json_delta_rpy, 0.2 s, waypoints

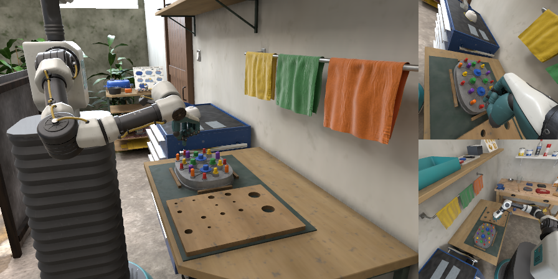R 405 -293 191, 5 5 -100, 65 76 7, 0, tips 21 44 80, 17 48 125, 6 44 75, -10 40 66, -22 39 60. Base. Camera 234 -1315 535, 24 92 -31, 97 -25 -2

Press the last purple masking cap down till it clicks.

{"arm": {"position": {"x": -3.6, "y": -7.9, "z": 4.7}, "rotation": {"roll": 0.1, "pitch": 0.1, "yaw": 0.0}, "thumb": {"thumb_x": 0.0, "thumb_y": 0.1, "thumb_z": 0.1}, "index": {"index_x": -0.3, "index_y": 0.1, "index_z": 0.0}, "middle": {"middle_x": 0.0, "middle_y": 0.0, "middle_z": -0.1}, "ring": {"ring_x": -0.1, "ring_y": -0.2, "ring_z": -0.1}, "little": {"little_x": -0.1, "little_y": 0.0, "little_z": 0.1}}, "base": {"forward": 0.1, "left": 0.0, "turn_left": 0.0}}
